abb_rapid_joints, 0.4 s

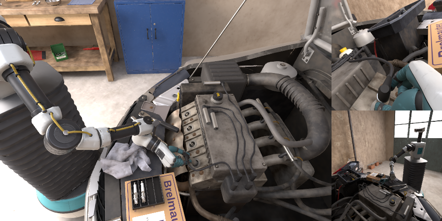R joints -10 53 78 154 65 -5, 336 -707 754, 69 -58 -42, -60 -79 10, 6, tips 19 34 124, 16 63 125, 6 45 64, -10 43 57, -22 41 51. Torso joints 309. Camera -25 -915 1454, 52 48 -71, 68 -74 0
MoveAbsJ [-10.2,52.7,78.2,153.9,64.7,-4.8], vmax, fine, tool0;
g_MoveTo 5.6;
Set_thumb [19.2,33.7,123.6];
Set_index [16.0,63.5,125.0];
Set_middle [6.3,45.0,63.5];
Set_ring [-10.0,42.7,57.1];
Set_little [-22.1,41.3,51.2];
Set_torso [309.5];

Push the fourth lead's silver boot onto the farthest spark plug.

MoveAbsJ [-11.4,53.0,79.1,154.1,65.3,-4.2], vmax, fine, tool0;
g_MoveTo 23.7;
Set_thumb [14.7,20.0,124.5];
Set_index [15.0,72.2,125.4];
Set_middle [6.3,43.7,72.8];
Set_ring [-9.9,40.2,65.6];
Set_little [-21.5,38.8,59.1];
